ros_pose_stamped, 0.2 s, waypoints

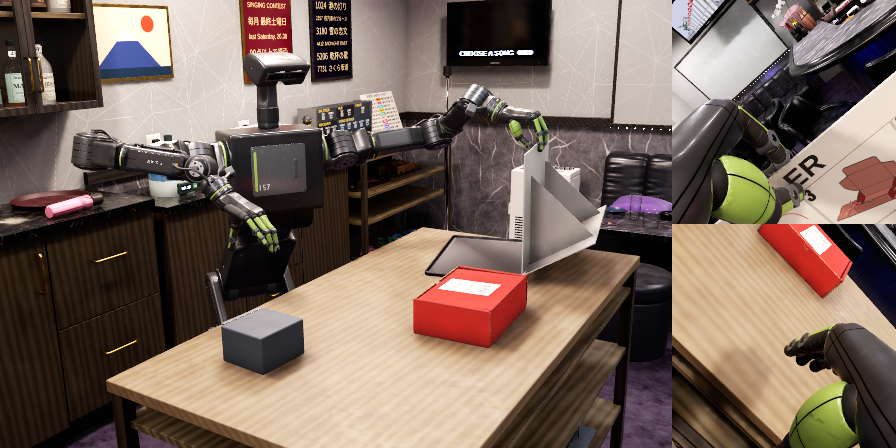R 415 -182 130, 6 5 -100, 70 71 8, 96, tips 15 -12 123, 21 106 124, 4 106 125, -13 106 122, -28 104 102. L 502 590 315, 37 30 -88, -74 -47 -48, 0, tips 15 -35 124, 21 -51 125, 4 -48 124, -12 -48 122, -28 -51 109. Base. Camera 1978 -638 592, -89 38 -25, 40 91 -3
right_pose: {position: {x: 0.4149, y: -0.1819, z: 0.1300}, orientation: {x: 0.378, y: 0.925, z: 0.033, w: 0.018}}
right_gripper: {position: 0.0960}
right_thumb: {thumb_x: 0.0148, thumb_y: -0.0123, thumb_z: 0.1229}
right_index: {index_x: 0.0214, index_y: 0.1060, index_z: 0.1241}
right_middle: {middle_x: 0.0039, middle_y: 0.1061, middle_z: 0.1255}
right_ring: {ring_x: -0.0125, ring_y: 0.1064, ring_z: 0.1217}
right_little: {little_x: -0.0280, little_y: 0.1044, little_z: 0.1022}
left_pose: {position: {x: 0.5024, y: 0.5905, z: 0.3152}, orientation: {x: -0.852, y: 0.462, z: -0.096, w: 0.227}}
left_gripper: {position: 0.0000}
left_thumb: {thumb_x: 0.0154, thumb_y: -0.0350, thumb_z: 0.1240}
left_index: {index_x: 0.0208, index_y: -0.0510, index_z: 0.1250}
left_middle: {middle_x: 0.0042, middle_y: -0.0482, middle_z: 0.1243}
left_ring: {ring_x: -0.0121, ring_y: -0.0477, ring_z: 0.1220}
left_little: {little_x: -0.0275, little_y: -0.0514, little_z: 0.1089}
base: {forward: 0.0000, left: 0.0000, turn_left: 0.000}

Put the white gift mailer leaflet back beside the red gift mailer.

right_pose: {position: {x: 0.4157, y: -0.1825, z: 0.1294}, orientation: {x: 0.378, y: 0.925, z: 0.034, w: 0.018}}
right_thumb: {thumb_x: 0.0149, thumb_y: -0.0123, thumb_z: 0.1229}
right_index: {index_x: 0.0215, index_y: 0.1050, index_z: 0.1244}
right_middle: {middle_x: 0.0039, middle_y: 0.1063, middle_z: 0.1254}
right_ring: {ring_x: -0.0125, ring_y: 0.1065, ring_z: 0.1216}
right_little: {little_x: -0.0280, little_y: 0.1040, little_z: 0.1024}
left_pose: {position: {x: 0.5016, y: 0.5887, z: 0.3392}, orientation: {x: -0.851, y: 0.462, z: -0.096, w: 0.231}}
left_thumb: {thumb_x: 0.0165, thumb_y: -0.0522, thumb_z: 0.1176}
left_index: {index_x: 0.0203, index_y: -0.0430, index_z: 0.1215}
left_middle: {middle_x: 0.0046, middle_y: -0.0415, middle_z: 0.1213}
left_ring: {ring_x: -0.0120, ring_y: -0.0474, ring_z: 0.1219}
left_little: {little_x: -0.0275, little_y: -0.0513, little_z: 0.1089}
base: {forward: 0.0000, left: -0.0003, turn_left: 0.000}
